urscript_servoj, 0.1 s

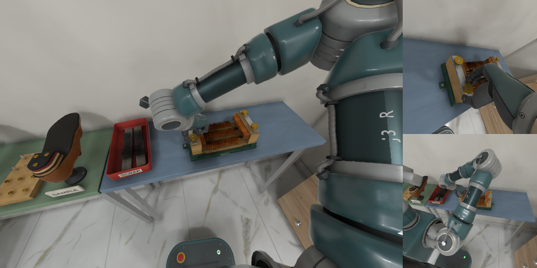R joints 126 15 -120 118 86 -84 134, 463 -13 918, 0 0 -100, 79 -62 -1, 33, tips 16 23 124, 24 71 126, 6 70 126, -10 40 66, -22 39 59. Torso joints 580. Base. Camera 131 -10 1300, 66 -7 -75, -11 -99 0
servoj([2.2010, 0.2704, -2.0933, 2.0665, 1.4967, -1.4587, 2.3452])
rq_move(168)
set_thumb([0.016, 0.023, 0.124])
set_index([0.024, 0.071, 0.126])
set_middle([0.006, 0.070, 0.126])
set_ring([-0.010, 0.040, 0.066])
set_little([-0.022, 0.039, 0.059])
set_torso([0.580])
set_base([0.000, 0.000, 0.0000])

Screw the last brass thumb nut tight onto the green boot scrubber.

servoj([2.2136, 0.4235, -2.1098, 2.1956, 1.2773, -1.2488, 1.9854])
rq_move(170)
set_thumb([0.015, 0.023, 0.124])
set_index([0.024, 0.070, 0.126])
set_middle([0.006, 0.070, 0.125])
set_little([-0.021, 0.040, 0.059])
set_torso([0.579])
